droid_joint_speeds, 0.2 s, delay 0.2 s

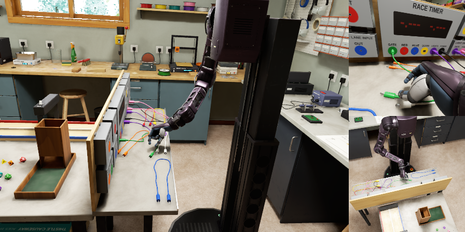R joints -1 24 -62 88 -48 -49 136, 345 -32 47, 34 46 -82, 85 -52 6, 10, tips 13 23 104, 13 56 105, 6 36 62, -9 34 56, -18 32 50. Torso joints 872. Base. Camera 357 1012 611, -9 -92 -38, -100 7 6

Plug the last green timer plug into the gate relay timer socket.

[0.01, -0.01, 0.00, -0.04, 0.00, 0.05, 0.01, 0.87, 0.000, 0.000, 0.000, 0.000, 0.000, 0.000, 0.000, 0.000, 0.000, 0.000, 0.000, 0.000, 0.000, 0.000, 0.000, 0.000, 0.000, 0.000, 0.00]
